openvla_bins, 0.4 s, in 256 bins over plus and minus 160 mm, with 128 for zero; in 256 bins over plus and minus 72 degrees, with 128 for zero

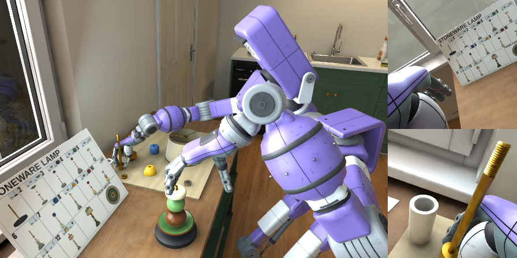R -319 156 1232, -13 98 15, -94 -17 30, 18, tips 15 29 124, 24 61 126, 6 62 125, -10 41 58. L 13 117 585, -3 90 44, 100 6 -7, 96, tips 15 12 123, 21 -106 124, 4 -106 125, -13 -107 122. Base. Camera 722, 3 -90 -44

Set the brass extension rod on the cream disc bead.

141 89 90 129 115 122 9 128 131 127 128 126 127 128 127 128 128 129 126 128 128 128 128 128 128 255 128 128 128 128 128 128 128 128 128 128 128 128 128 128 128
